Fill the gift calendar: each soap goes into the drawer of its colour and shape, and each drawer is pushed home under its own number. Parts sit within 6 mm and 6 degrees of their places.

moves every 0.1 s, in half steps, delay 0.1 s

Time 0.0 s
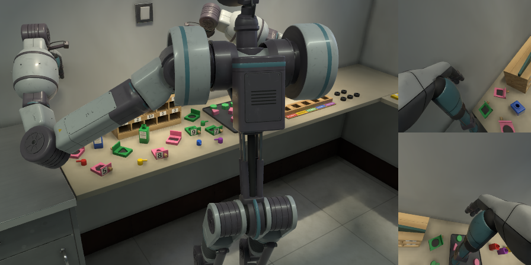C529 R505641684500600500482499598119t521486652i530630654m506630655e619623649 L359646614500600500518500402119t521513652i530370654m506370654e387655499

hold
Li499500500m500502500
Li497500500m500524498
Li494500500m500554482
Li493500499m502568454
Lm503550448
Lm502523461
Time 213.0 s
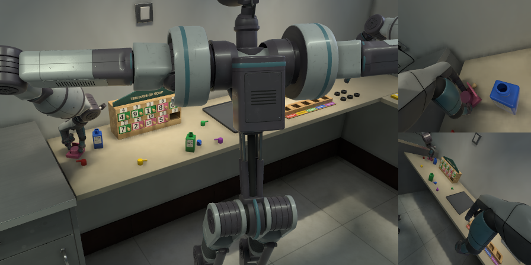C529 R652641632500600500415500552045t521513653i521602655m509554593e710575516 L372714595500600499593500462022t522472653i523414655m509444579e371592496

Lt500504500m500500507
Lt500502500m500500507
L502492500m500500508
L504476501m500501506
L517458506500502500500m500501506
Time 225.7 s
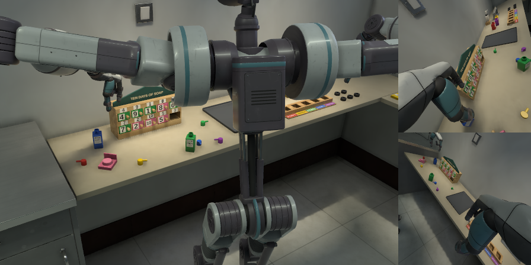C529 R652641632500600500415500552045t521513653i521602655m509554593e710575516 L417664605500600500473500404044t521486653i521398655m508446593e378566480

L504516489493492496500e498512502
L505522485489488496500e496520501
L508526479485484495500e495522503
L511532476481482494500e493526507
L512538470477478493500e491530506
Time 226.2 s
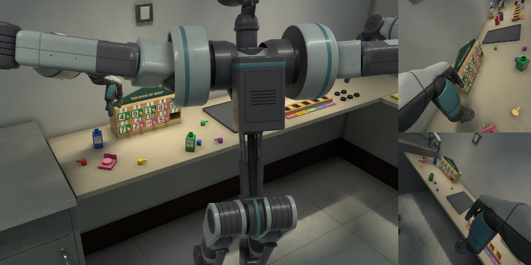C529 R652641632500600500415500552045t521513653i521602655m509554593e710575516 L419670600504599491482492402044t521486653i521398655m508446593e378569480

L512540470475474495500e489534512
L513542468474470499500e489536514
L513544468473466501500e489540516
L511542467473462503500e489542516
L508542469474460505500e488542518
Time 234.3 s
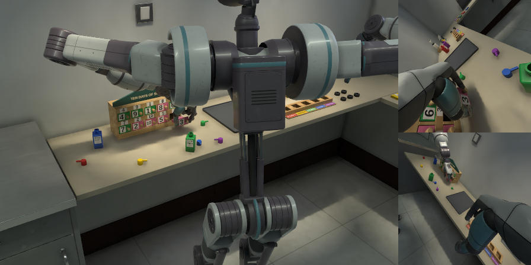C529 R652641633500600500415500552045t521513653i521602655m509554593e710575516 L488708649488598518415499447031t522477653i522407655m509445579e385599576

L498500500
hold
hold
hold
L496500507509500504500
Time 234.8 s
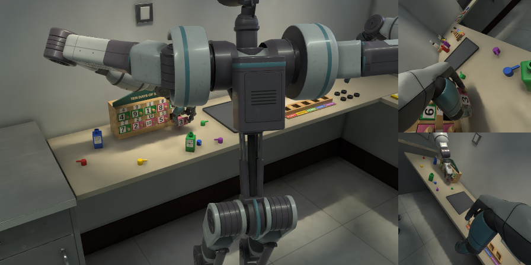C529 R652641632500600500415500552045t521513653i521602655m509554593e710575516 L487708649488598519415500447031t522477653i522407655m509445579e385599576

L491502514515500507500
L486504520511500504500
L484502527
L479504534
L476506540e509480516
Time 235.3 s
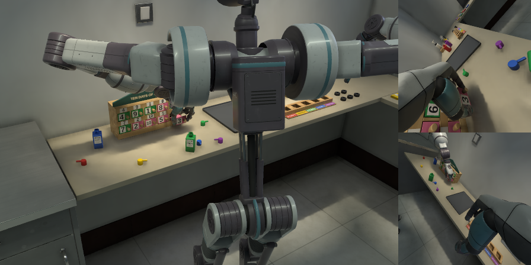C529 R652641632500600500415500552045t521513653i521602655m509554593e710575516 L485709653485596526415501447031t522477653i522407655m509445579e384602574

L476506538
L481502531
L489504516
L494500507
L498500502
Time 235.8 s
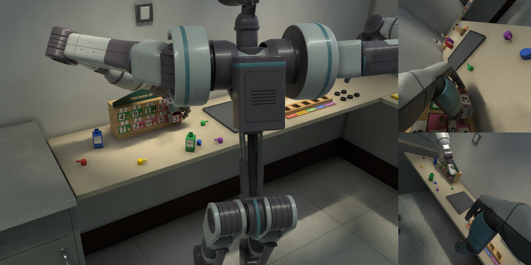C529 R652641632500600500415500552045t521513653i521602655m509554593e710575516 L480710661485596525415501447031t523477653i522408654m509445579e386599578

hold
hold
L498502502t500485498i501514498
L497502504t499500500i500501500
Lt500501500i500499500
hold
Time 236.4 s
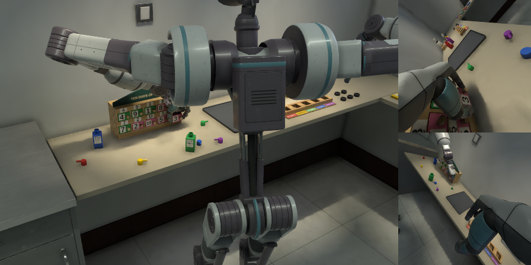C529 R652641632500600500415500552045t521513653i521602655m509554593e710575516 L480710661485596526415501447033t523479653i522407655m509445579e386599578

L502502500t500500499i500499500
L505502497t500501500
L511500486504502503500t500505500i500496500m500500501
L517500477509504506500t499505500i500494500m500501507
L521502478511506506500t499504500i500496500m500502509
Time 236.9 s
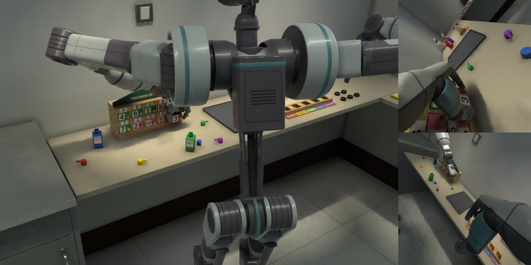C529 R652641633500600500415500552045t521513653i521602655m509554593e710575516 L481710660484595527415501448038t523482653i522403655m509445579e385601576

L525502487511506506500t499497500i500502500m500500512
L528502502511506506500t499493500i499505500
L531502510509506506500m500499505
L519502516509506506500t500495500i500505500
L509500518509506506500t500497500i501505500
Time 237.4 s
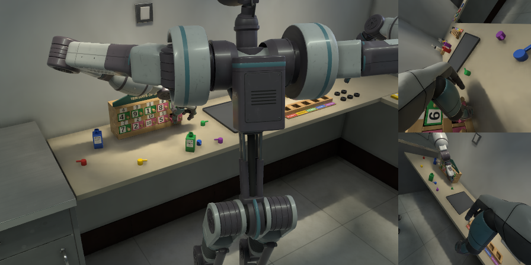C529 R652641632500600500415500552045t521513653i521602655m509554593e710575516 L487710659481591536412501452034t521479653i521405655m509446592e387607577

L494500517507504504500t500497500
L486500520t499501500i500501500
L481500521t498493499i500507499m500500499
L481502521t499485497i502516497m500500496
L484502517t499479496i503521495
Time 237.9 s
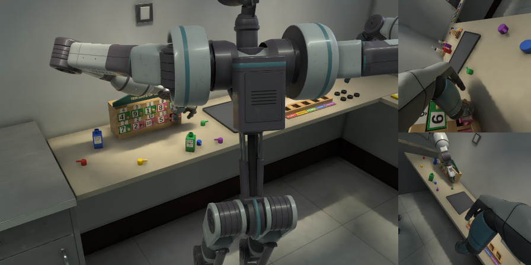C529 R652641632500600500415500552045t521513653i521602655m509554593e710575516 L486710664479589541411500454027t524475653i522410655m509446593e387607579

L489500512t496503501i499495501m500500502e503486507
L494498509t494510502m500500503e503488507
Lt493514502e501494504
Lt493511501m500500501
hold
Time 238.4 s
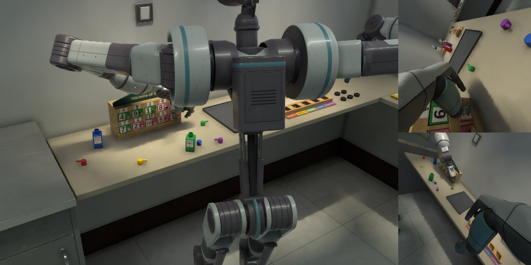C529 R652641632500600500415500552045t521513653i521602655m509554593e710575516 L484710666479589541411500454023t524472653i522411655m509446592e388606580

Lt495506500
hold
Lt496503500
Lt496501500
L498500500
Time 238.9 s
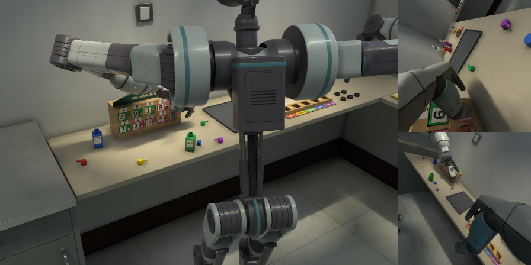C529 R652641632500600500415500552045t521513653i521602655m509554593e710575516 L484710666479589541411501454030t521478654i522410655m509446593e388606580

L504496489t497499500
L512486472498502500500t498501500i500497500
L519466449494510499500t501503500i499494500
L520448433489518496500t503504500i500493500
L516446430483524494500t503503500e489422485
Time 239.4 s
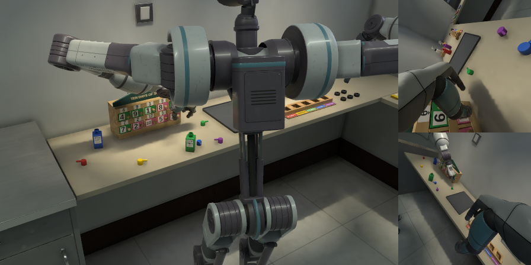C529 R652641633500600500415500552045t521513653i521602655m509554593e710575516 L486707660481590540410500456032t518479654i522408655m509446593e386603578

L511454435481528494500i500498500e492420488
L510466439479530494500e499426496
L510482439479528494500e509430508
L510490439478528496500e513432515
L511492435478528498500e509462508
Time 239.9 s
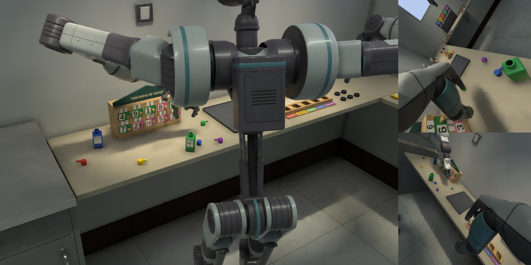C529 R652641632500600500415500552045t521513653i521602655m509554593e710575516 L490697643494595529402500479037t521481654i521403655m509446593e384586575

L514490429476530499500e492510488
L516492420474534499500e479552473
L516488413474536499500e484554478
L517488406473536501500e495532495
L517486416477530501500e505510507
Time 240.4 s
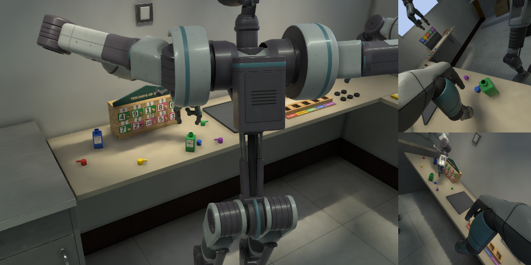C529 R652641632500600500415500552045t521513653i521602655m509554593e710575516 L494695622500599511400500508037t521481654i521403655m509446593e383588571

L515492436485518501500e503500505
L510496463494508501500
L503498484
hold
hold
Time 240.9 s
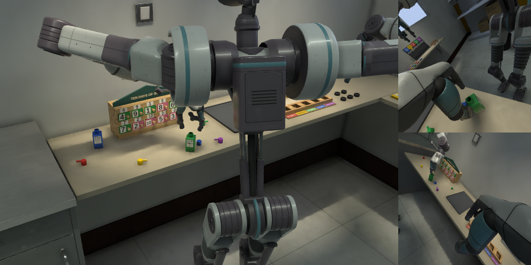C529 R652641632500600500415500552045t521513653i521602655m509554593e710575516 L497693608500600501403500523037t521481654i521403655m509446593e383589572

hold
hold
L502516498e500522500
L502534498e500542500
L500552500
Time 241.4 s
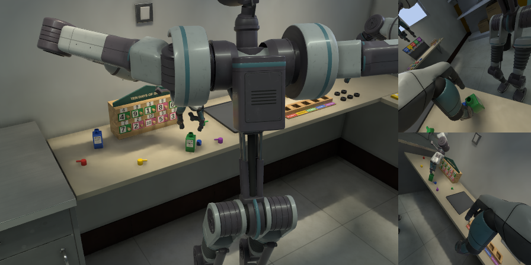C529 R652641632500600500415500552045t521513653i521602655m509554593e710575516 L497694608500600500403500523037t521481654i521403655m509446593e383590572

L500556502t500497500i500502500
L500548500t500493500i500505500
L500534498t501490500i501509500
L500518500t500489500i501511500
Lt500494500i501507500
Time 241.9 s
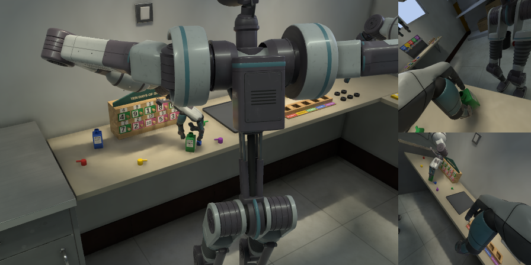C529 R652641633500600500415500552045t521513653i521602655m509554593e710575516 L497706608500600500403500523029t521476654i522408655m509446593e384599574

Lt500496499i500505499m500500499
Lt501491498i501510498m500500496
Lt501484496i502516496
Lm500500496
Lt501483496i502516496m500500496
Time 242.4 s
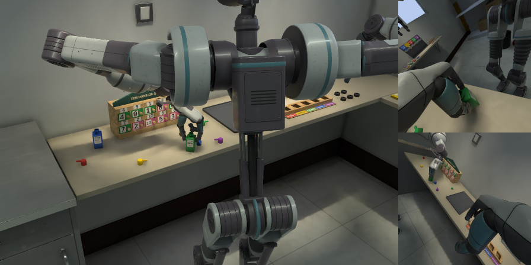C529 R652641632500600500415500552045t521513653i521602655m509554593e710575516 L497707608500600500403500523019t521470653i522415655m509446590e384600574

Lm500500496
L500496500m500500496
L498482500t502484496m500500496
L496466501
L485460505m500500496e489476482
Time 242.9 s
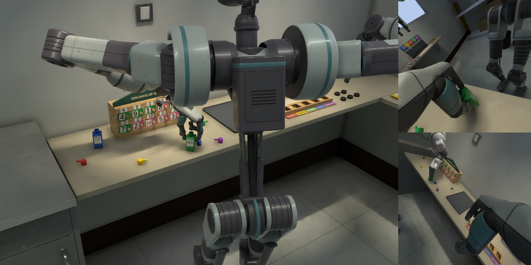C529 R652641632500600500415500552045t521513653i521602655m509554593e710575516 L497705608500600500403500523019t521469653i522415654m509446584e383599573

L469464510
L441476519498498500500
L410488529498496500500m500499498
L387496534500494500500e471498425
L374498537500494502500e474496427
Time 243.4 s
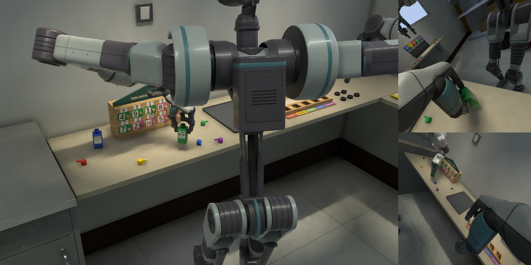C529 R652641632500600500415500552045t521513653i521602655m509554593e710575516 L485698612501600500402501521019t521469653i522415654m509445580e378596562

L372498539500494502500e479496434
L374502539500494502500e483502443
L384504538e488500459
L399508532500496502500e493502474
L434514521e498502491
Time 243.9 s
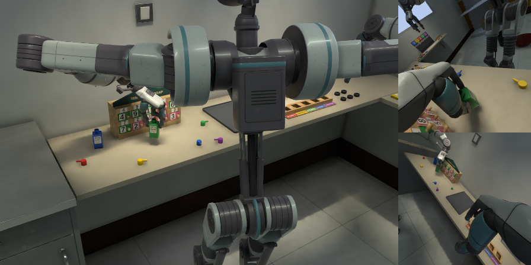C529 R652641632500600500415500552045t521513653i521602655m509554593e710575516 L453697621501600500401501516019t521469653i522415654m509445579e373596545

L467522510
L491530504
L498532502t502488498i502512498
L500526502t501496499i501504499
L500518500t500501500i500499500
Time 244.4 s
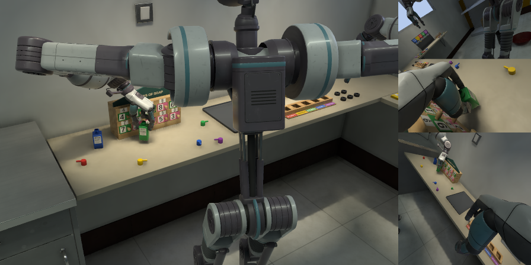C529 R652641632500600500415500552045t521513653i521602655m509554593e710575516 L444703624500600500401500515019t521469653i522415655m509445579e373598545

hold
L500502498t500501500
Li500499500
Lt500503500i500497500
Lt500507500i499493500m500501504
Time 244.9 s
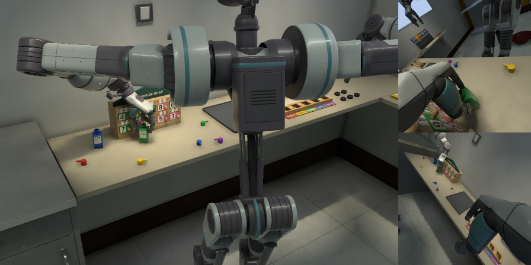C529 R652641632500600500415500552045t521513653i521602655m509554593e710575516 L444706624500600500401500515023t521472653i522413655m509445579e373598546

Lt500510500i499491500m500501508
Lm500501511
Lt500504500
Rt500499500i500501500 L500498500m500500506
Rt500495500i500505500 L500486500
